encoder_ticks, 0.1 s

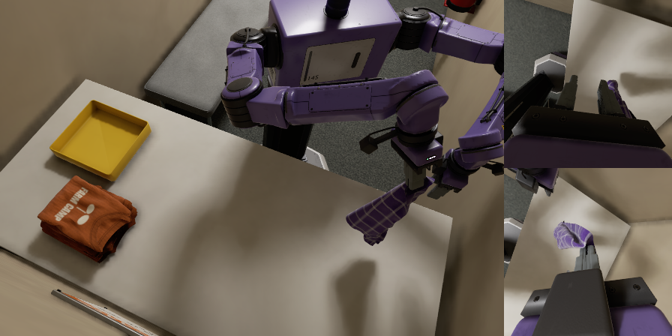R joints 109 18 104 77 -52 -111 4, 568 1 464, 35 25 -90, 93 1 36, 2. L joints 106 46 78 99 -45 -107 -37, 516 188 253, 0 0 -100, 84 -54 0, 39. Torso joints 777. Base. Camera 812 -414 1093, -47 12 -87, 21 98 2
3292,2258,3234,2925,1462,790,2093,2,3251,2567,2940,3172,1533,832,1629,39,777,0,0,2048

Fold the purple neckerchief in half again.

3292,2258,3234,2925,1462,790,2093,5,3251,2567,2940,3172,1533,832,1629,39,777,0,0,2048
